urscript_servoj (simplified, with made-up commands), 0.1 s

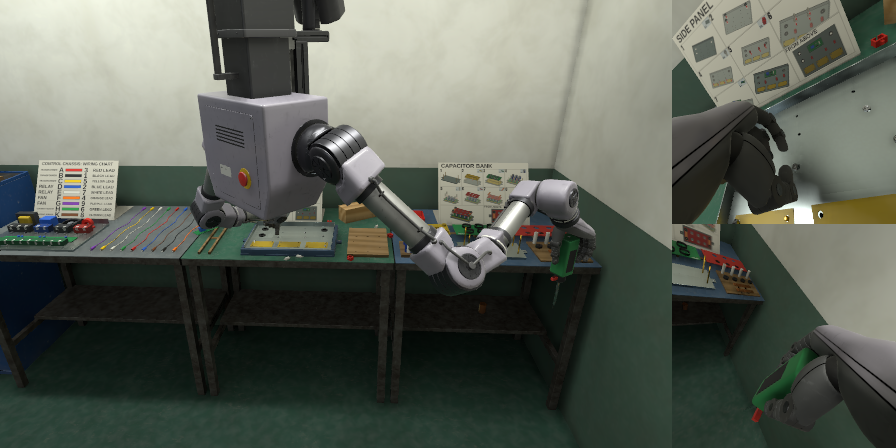R joints 20 43 94 35 -77 14, 554 -532 1063, 0 0 -100, 98 -21 0, 35, tips 18 21 124, 23 71 126, 5 71 125, -13 68 121, -32 65 109. L joints -11 30 87 -8 -60 74, 387 554 827, 3 2 -100, -49 -87 -3, 8, tips 16 -30 108, 22 -63 109, 5 -43 74, -11 -40 66, -27 -38 60. Torso joints 552. Base. Camera -552 -862 1599, 62 68 -40, 74 -68 -1
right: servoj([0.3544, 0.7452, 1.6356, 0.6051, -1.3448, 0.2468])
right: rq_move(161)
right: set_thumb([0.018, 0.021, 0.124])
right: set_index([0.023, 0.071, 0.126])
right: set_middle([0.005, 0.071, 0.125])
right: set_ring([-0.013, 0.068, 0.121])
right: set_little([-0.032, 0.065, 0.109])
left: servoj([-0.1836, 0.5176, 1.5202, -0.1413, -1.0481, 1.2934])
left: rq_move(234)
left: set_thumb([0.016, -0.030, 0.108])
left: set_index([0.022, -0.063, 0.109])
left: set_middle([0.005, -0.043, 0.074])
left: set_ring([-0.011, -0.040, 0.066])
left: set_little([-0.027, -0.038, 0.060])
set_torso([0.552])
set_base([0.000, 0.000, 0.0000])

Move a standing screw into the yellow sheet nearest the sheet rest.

right: servoj([0.3573, 0.7461, 1.6351, 0.6057, -1.3470, 0.2459])
right: rq_move(201)
right: set_thumb([0.022, 0.065, 0.105])
right: set_index([0.021, 0.046, 0.117])
right: set_middle([0.005, 0.056, 0.121])
right: set_ring([-0.013, 0.063, 0.120])
left: servoj([-0.1750, 0.5062, 1.4993, -0.1521, -1.0341, 1.2911])
left: set_thumb([0.016, -0.031, 0.108])
left: set_little([-0.027, -0.037, 0.059])
set_base([0.000, 0.000, 0.0001])
